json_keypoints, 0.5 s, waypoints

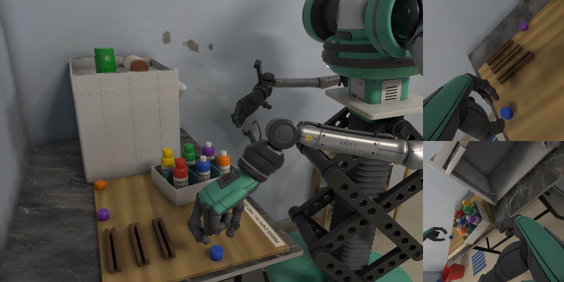R 305 -161 834, -4 98 -20, 93 -3 -37, 96, tips 15 -12 123, 21 106 124, 4 106 125, -13 107 122, -28 104 102. L 475 384 766, 0 1 -100, -98 -17 0, 33, tips 15 -23 124, 24 -71 125, 6 -71 125, -10 -40 66, -21 -39 60. Base. Camera 529 879 1146, -8 -93 -37, -100 8 1
{"right": {"points": [310.1, -278.6, 857.5, 250.8, -159.3, 855.3, 358.7, -162.8, 812.8], "thumb": [15.0, -12.0, 123.1], "index": [21.1, 105.7, 124.2], "middle": [4.0, 106.3, 125.3], "ring": [-12.5, 106.7, 121.6], "little": [-28.1, 104.4, 102.2]}, "left": {"points": [475.0, 382.9, 885.9, 448.7, 379.4, 765.9, 500.8, 388.5, 765.9], "thumb": [14.7, -22.7, 123.9], "index": [23.6, -70.6, 125.0], "middle": [6.4, -70.6, 124.9], "ring": [-10.0, -40.3, 65.8], "little": [-21.4, -38.6, 59.5]}, "base": [0.0, 0.0, 0.000]}

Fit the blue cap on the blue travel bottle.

{"right": {"points": [310.2, -278.6, 857.2, 250.9, -159.3, 855.0, 358.8, -162.8, 812.5], "thumb": [14.9, -12.0, 123.1]}, "left": {"points": [475.0, 383.1, 849.7, 449.2, 378.9, 729.6, 501.6, 387.6, 729.8], "thumb": [14.8, -22.5, 123.9], "middle": [6.4, -70.4, 124.9], "ring": [-10.2, -40.0, 65.5], "little": [-21.1, -38.6, 58.9]}, "base": [0.1, -0.1, 0.000]}
